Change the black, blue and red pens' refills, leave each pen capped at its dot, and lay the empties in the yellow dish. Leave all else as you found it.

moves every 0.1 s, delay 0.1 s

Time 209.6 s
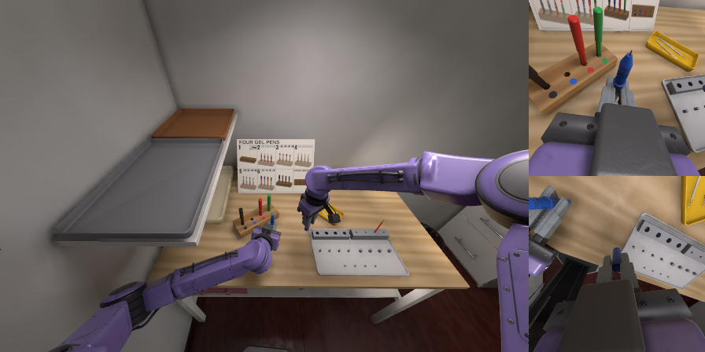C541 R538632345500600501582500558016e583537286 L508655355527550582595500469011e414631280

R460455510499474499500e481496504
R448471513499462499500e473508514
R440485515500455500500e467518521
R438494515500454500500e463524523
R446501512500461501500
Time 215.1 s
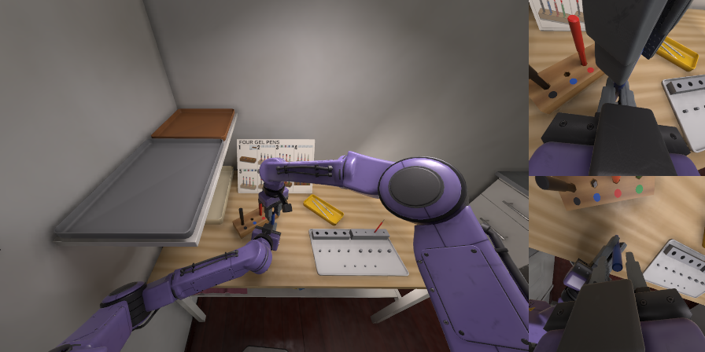C541 R506636352500600500582500557031e557546295 L508656355527550582595500469011e414631280

R501462500e507485492 L493500504500490500500
R501461500 L486500509500480500500
R501469500 L480500512500470501500e530506506
R501481500 L474500515500461501500e540504510
L471500516500455500500e547501513
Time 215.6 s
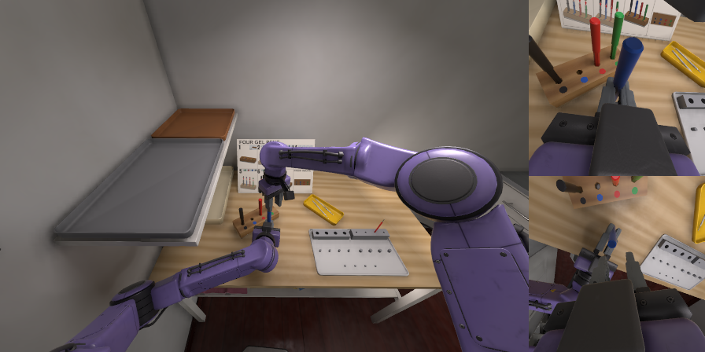C541 R507622353500600500582500557031e559540293 L502656359502550587600500497011e422633282

R500497500 L470499514500454500500e548496516
L473499512500457500500e546491516
L479499508500466500500e537490513
L485499505500476500500
L492499502500486500500
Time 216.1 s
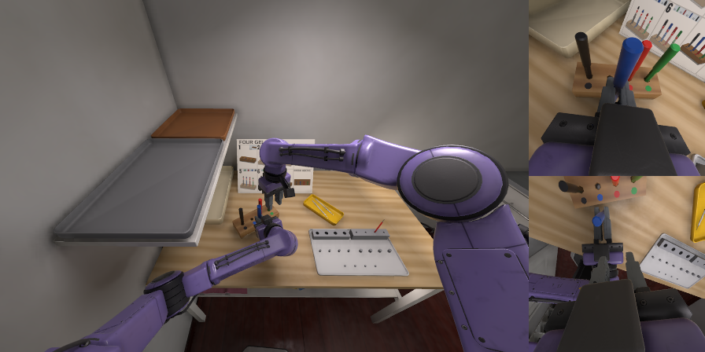C541 R507622352500600500582500557031e559540292 L491656364457550575587500550011e438630287

L496500500
hold
hold
hold
L496500506
L491501513
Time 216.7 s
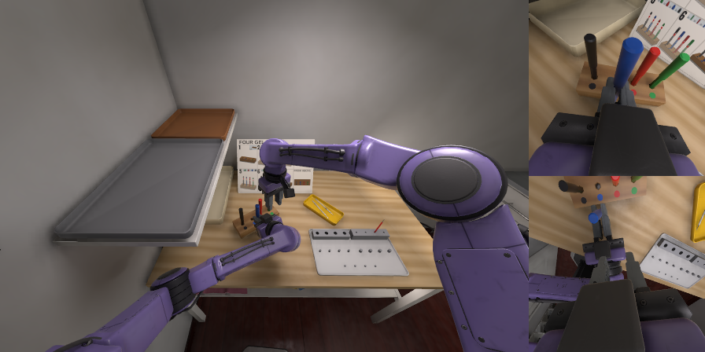C541 R507622352500600500582500557031e559540292 L490656364453550573584500554011e440629288

L485501522
L482502527
L482501526e495498502
L485502522e496500501
L491503514
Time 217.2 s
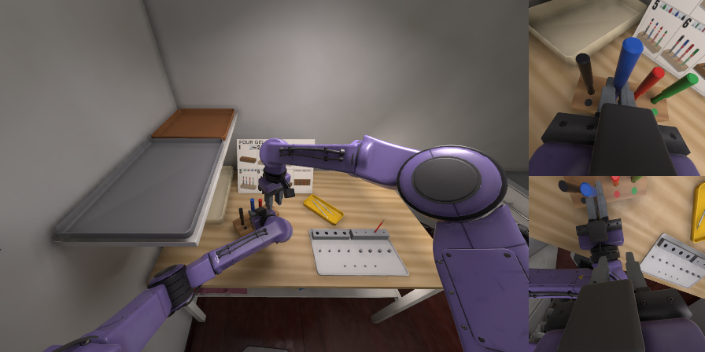C541 R507622352500600500582500557031e559540292 L484656374453550572584500555011e439628289

L496505507
L499507502
L500508500
L500509499
L500508499
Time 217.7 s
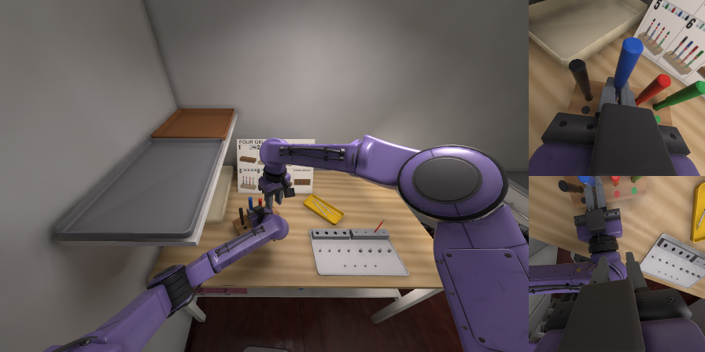C541 R507621352500600500582500557031e559540292 L483659375453550572584500555011e439629289

hold
L500503500
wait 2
L500500500
hold
L500503500
L500510500
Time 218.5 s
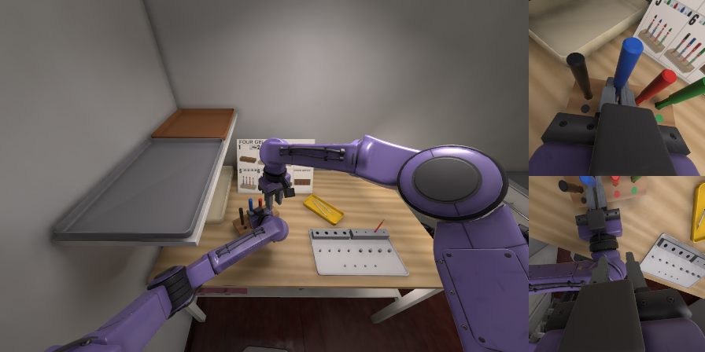C541 R507621352500600500582500557031e559540292 L483660375453550573584500554011e439629289

L500516500
L500519500
L500516500
L500510500
hold
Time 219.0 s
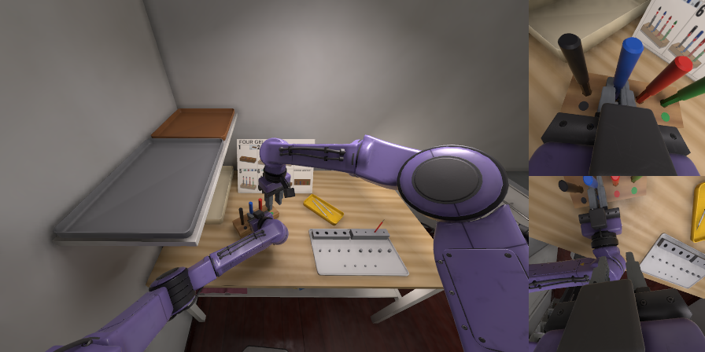C541 R507621352500600500582500557031e559540292 L483666375453550573584500554011e440630288

hold
hold
L500500500500500500515
hold
hold
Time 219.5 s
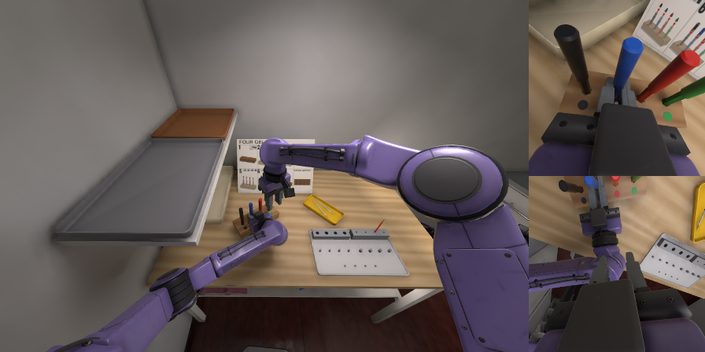C541 R507621352500600500582500557031e559540292 L483667375453550573584500554026e440630288

L500500500
L500500499
L503499494e501503495
L508498488
L516497480
